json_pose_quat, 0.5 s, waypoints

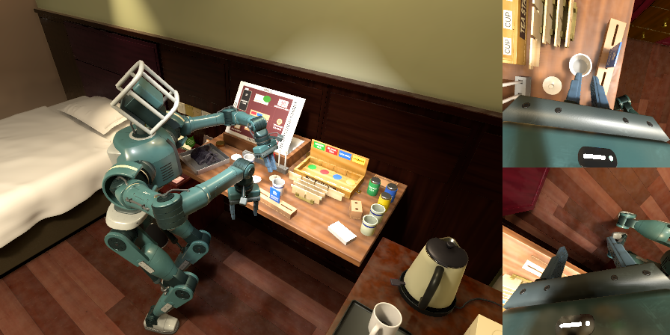R 454 -168 407, 0 0 -100, -94 -35 0, 74. L 537 124 420, 34 -24 -91, -57 -82 0, 18. Base. Camera 588 -1046 1239, -10 81 -57, 99 12 0
{"right": {"position": [0.454, -0.168, 0.407], "rotation": [0.001, 0.821, -0.570, 0.001], "gripper": 0.074}, "left": {"position": [0.537, 0.124, 0.420], "rotation": [0.063, 0.933, -0.291, 0.203], "gripper": 0.018}, "base": [0.000, 0.000, 0.000]}

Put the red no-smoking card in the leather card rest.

{"left": {"position": [0.507, 0.328, 0.421], "rotation": [0.059, 0.941, -0.261, 0.208]}}
